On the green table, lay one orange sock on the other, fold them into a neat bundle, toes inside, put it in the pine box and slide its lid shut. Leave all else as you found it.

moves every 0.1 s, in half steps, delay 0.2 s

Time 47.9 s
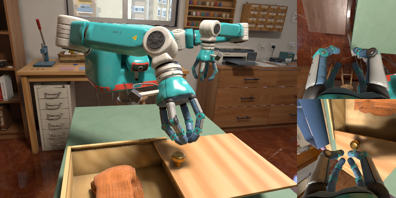C520 R524561344527580446555534577015t500484622i512500622m500512622r488500622e449516411 L565560486500600500455500410047t500530623i530500623m500470623r470500623e616511536

R510530505506500503500t500499502i505500503m500505503r495500503
R496530501506500503500t500501500i499500500m500499500r501500500
R483522496t500499501i504500502m500504502r495500502e492506497
R473512494503500500500i503500501m500503501r497500501
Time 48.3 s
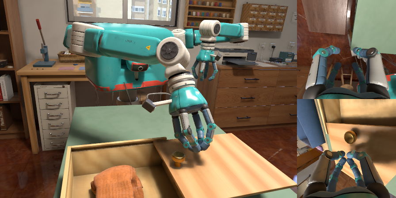C520 R528568345525582448555532577011t500486622i511500622m500511622r489500622e454520413 L565560486500600500455500410047t500530623i530500623m500470623r470500623e616511536

R464504493
R458502492
R452500489
R452500489
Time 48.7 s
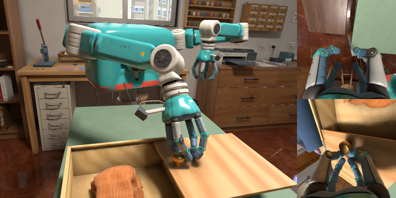C520 R523570344526582450555531578014t500486623i513500623m500514623r486500623e448520411 L565560486500600500455500410047t500530623i530500623m500470623r470500623e616511536

R468500494
hold
hold
hold
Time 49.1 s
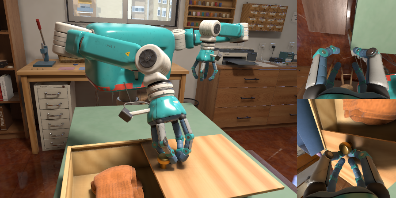C520 R516570342526582449554531578014t500486623i514500623m500514623r486500623e442519409 L565560486500600500455500410047t500530623i530500623m500470623r470500623e616511536

R466500493t500499501
R436500486
R417500481
R417500481e434490493
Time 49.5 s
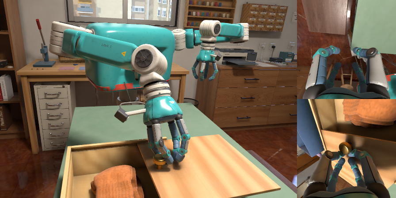C520 R510570340525582449554531578014t500486623i514500623m500514623r486500623e436519408 L565560486500600500455500410047t500530623i530500623m500470623r470500623e616511536

R416500479
R415500480t500498500
R415502480
R419502482
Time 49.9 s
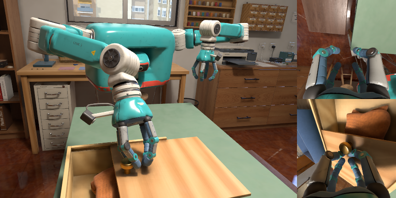C520 R494570336526582449554531578014t500486623i514500623m500514623r486500623e423517407 L565560486500600500455500410047t500530623i530500623m500470623r470500623e616512536

R431500484
R447500489t500499501
R457500491
R464500493
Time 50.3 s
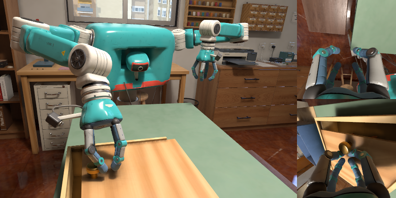C520 R481570332526582449554531578015t500485623i514500623m500514623r486500623e413517407 L565560486500600500455500410047t500530623i530500623m500470623r470500623e616511536

R475500496
hold
hold
hold
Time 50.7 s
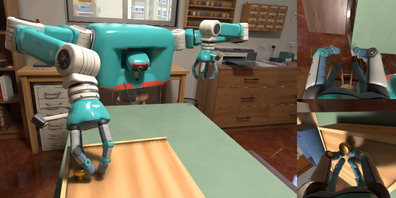C520 R477570331526582449554531578014t500486623i514500623m500514623r486500623e410517408 L565560486500600500455500410047t500530623i530500623m500470623r470500623e616511536

hold
R503494503t500489500i508500500m500508500r492500500
R515484505t500479500i517500500m500517500r483500500
R522466504t500470498i524500500m500524500r476500500
R525450507t500477499i522500500m500522500r478500500e518474502
R513438518501500501500t500490500
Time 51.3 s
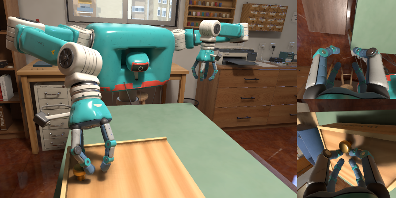C520 R479569331525583450555531578037t500472624i523500623m500523623r477500623e413516407 L565560486500600500455500410047t500530623i530500623m500470623r470500623e616511536

R499432531504500502500
R485446557510500505500t500502501
R476464581514500506500
R471472594515500508500t500501500
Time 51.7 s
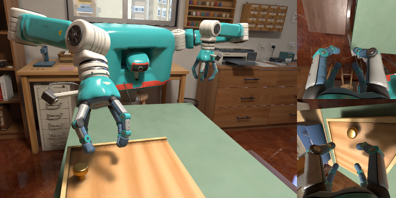C520 R481556336524584451554530578070t500457623i541500623m500541623r459500623e410509409 L565560486500600500455500410047t500530623i530500623m500470623r470500623e616512536

R470474592515500508500
R472476585515500508500e462472518
R477480573514500506500
R487488545
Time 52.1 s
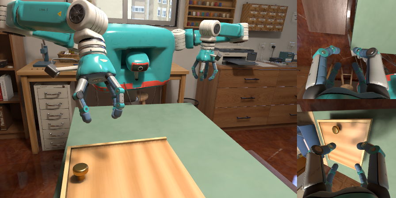C520 R475551355519590460553524581070t500458623i541500623m500541623r459500623e400503413 L565560486500600500455500410047t500530623i530500623m500470623r470500623e616511536

R495494515
hold
hold
hold
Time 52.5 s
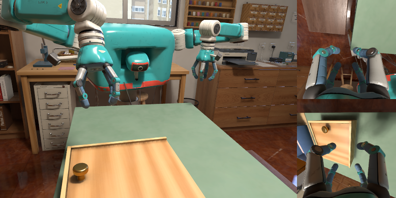C520 R472549363517592465552522582070t500458623i541500623m500542623r459500623e398502414 L565560486500600500455500410047t500530623i530500623m500470623r470500623e616511536

hold
hold
hold
hold
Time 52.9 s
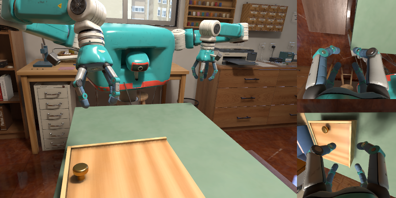C520 R472549363517592465552522582070t500458623i541500623m500542623r459500623e398502414 L565560486500600500455500410047t500530623i530500623m500470623r470500623e616511536

hold
hold
hold
hold
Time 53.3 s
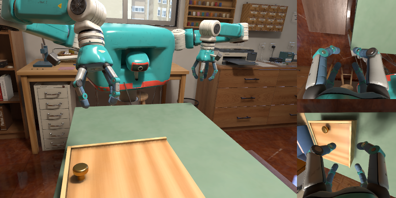C520 R472549363517592465552522582070t500458623i541500623m500542623r459500623e398502414 L565560486500600500455500410047t500530623i530500623m500470623r470500623e616511536

done
